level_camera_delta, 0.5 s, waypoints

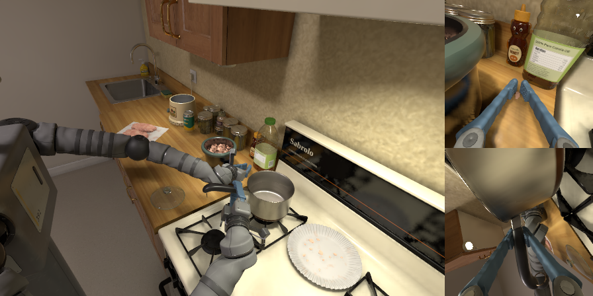R 59 553 597, 3 6 100, -30 95 -5, 10. L 131 686 880, 53 38 76, 82 0 -57, 7. Camera 704, 1 55 84, 100 -2 0

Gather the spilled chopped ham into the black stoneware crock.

R500499500500500498490 L498499496500500500499
